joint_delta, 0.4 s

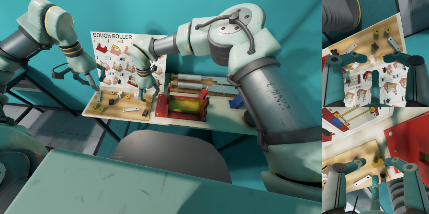R joints 107 -15 -117 73 -85 78 14, 461 154 66, 0 0 -100, -74 -67 0, 50, tips 0 -33 147, 29 17 147, -29 16 146. L joints 84 68 -64 117 -137 140 96, 398 367 165, 0 0 -100, -18 98 0, 41, tips 0 28 133, 24 -14 133, -25 -14 133. Torso joints 309. Base. Camera 96 16 512, 56 10 -83, 18 -98 0

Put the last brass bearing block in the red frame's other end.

R501498495494507500698500t500501500i500500500m499500500 L500500500500501500499500t500500500i500500500m500500500 B500500500
